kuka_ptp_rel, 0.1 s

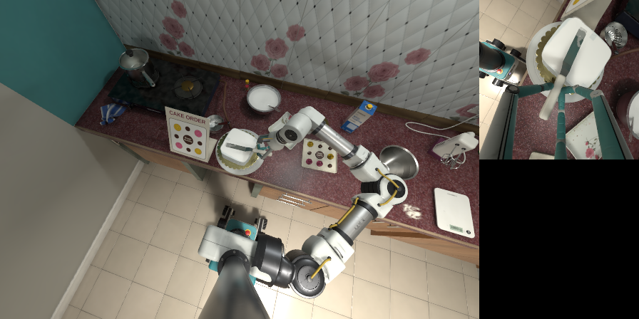R joints 99 37 -82 105 -79 79 -111, 483 34 163, 3 36 -93, 100 -2 2, 11, tips 0 -19 199, 4 8 198, -2 8 198. Torso joints 280. Base. Camera 114 15 959, 34 12 -93, 32 -95 0

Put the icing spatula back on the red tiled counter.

PTP_REL {A1 -0.38, A2 0.51, A3 0.35, A4 -0.15, A5 -0.10, A6 -0.06, A7 -0.30}
GRIP(73.6)
